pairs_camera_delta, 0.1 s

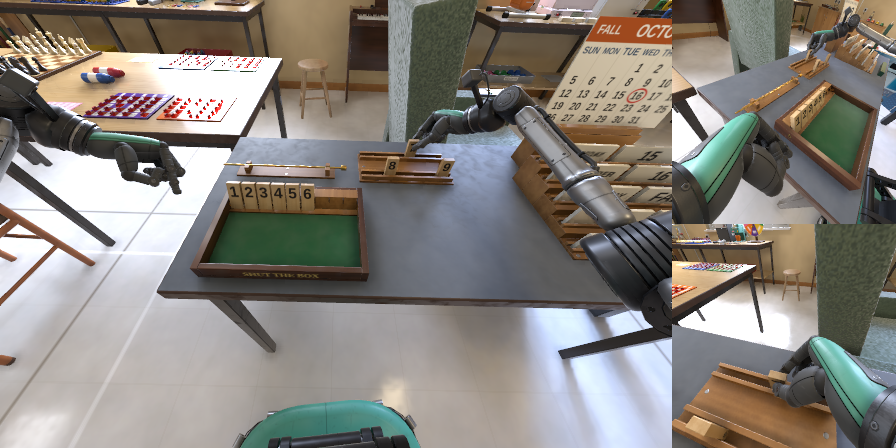R 219 -222 618, -62 49 61, 2 -77 64, 2, tips 15 33 125, 16 56 126, 6 44 74, -10 40 66, -22 39 59. L -316 -68 437, 50 83 24, -58 53 -62, 0, tips 21 -44 81, 18 -48 125, 6 -43 74, -10 -40 66, -22 -39 60. Base. Head -5 33. Camera 387, 3 -63 -77

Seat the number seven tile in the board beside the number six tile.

R: position x=+0 y=-12 z=-14 grip=-2 thumb thumb_x=+1 thumb_y=+13 thumb_z=-4 index index_x=+2 index_y=-11 index_z=-5 middle middle_x=+0 middle_y=+0 middle_z=-3 ring ring_x=+0 ring_y=+0 ring_z=-3 little little_x=+1 little_y=+0 little_z=-2 | L: position x=+0 y=+0 z=+0 thumb thumb_x=+0 thumb_y=+0 thumb_z=+0 index index_x=+0 index_y=+0 index_z=+0 middle middle_x=+0 middle_y=+0 middle_z=+0 ring ring_x=+0 ring_y=+0 ring_z=+0 little little_x=+0 little_y=+0 little_z=+0 | base forward=+0 left=+0 turn_left=+0.0
